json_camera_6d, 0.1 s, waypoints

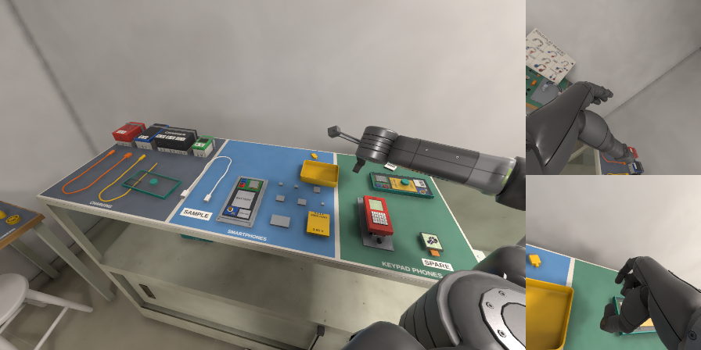R 308 -41 686, 8 54 84, 56 -72 41, 24, tips 17 20 107, 17 74 108, 7 43 74, -10 41 66, -21 39 60. L -565 35 104, 9 -62 78, 100 9 -4, 96, tips 15 12 123, 21 -106 124, 4 -106 125, -13 -107 122, -28 -104 102. Base. Head -32 39. Camera 470, 0 -78 -63
{"right": {"position": [0.308, -0.041, 0.686], "rotation": [-0.827, -0.437, 0.355, 0.558, -0.720, 0.412], "gripper": 0.024, "thumb": [0.017, 0.020, 0.107], "index": [0.017, 0.074, 0.108], "middle": [0.007, 0.043, 0.074], "ring": [-0.010, 0.041, 0.066], "little": [-0.021, 0.039, 0.060]}, "left": {"position": [-0.565, 0.035, 0.104], "rotation": [0.046, -0.779, -0.625, 0.995, 0.090, -0.039], "gripper": 0.096, "thumb": [0.015, 0.012, 0.123], "index": [0.021, -0.106, 0.124], "middle": [0.004, -0.106, 0.125], "ring": [-0.013, -0.107, 0.122], "little": [-0.028, -0.104, 0.102]}, "base": [0.000, 0.000, 0.000], "head": [-0.551, 0.675]}

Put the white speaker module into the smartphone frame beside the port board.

{"right": {"position": [0.408, -0.067, 0.718], "rotation": [-0.764, -0.423, 0.487, 0.628, -0.660, 0.412], "gripper": 0.023, "thumb": [0.016, 0.020, 0.107], "index": [0.016, 0.073, 0.108], "middle": [0.007, 0.043, 0.074], "ring": [-0.010, 0.041, 0.066], "little": [-0.022, 0.040, 0.059]}, "left": {"position": [-0.565, 0.035, 0.104], "rotation": [0.048, -0.779, -0.625, 0.995, 0.091, -0.037], "gripper": 0.096, "thumb": [0.015, 0.012, 0.123], "index": [0.021, -0.106, 0.124], "middle": [0.004, -0.106, 0.125], "ring": [-0.013, -0.107, 0.122], "little": [-0.028, -0.104, 0.102]}, "base": [0.000, 0.000, 0.000], "head": [-0.536, 0.673]}
